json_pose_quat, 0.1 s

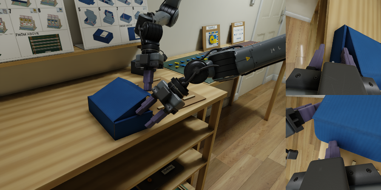R 459 -49 113, 35 36 -87, 39 -89 -21, 0. L 554 55 72, 64 -33 -70, -5 -92 39, 45. Base. Camera 913 476 423, -57 -69 -44, -78 62 3
{"right": {"position": [0.459, -0.049, 0.113], "rotation": [0.151, -0.950, -0.174, -0.210], "gripper": 0.000}, "left": {"position": [0.554, 0.055, 0.072], "rotation": [0.197, 0.920, 0.043, 0.336], "gripper": 0.045}, "base": [0.000, 0.000, 0.000]}

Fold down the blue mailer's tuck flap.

{"right": {"position": [0.457, -0.048, 0.113], "rotation": [0.152, -0.950, -0.175, -0.209]}, "left": {"position": [0.549, 0.055, 0.063], "rotation": [0.186, 0.924, 0.039, 0.330], "gripper": 0.044}}
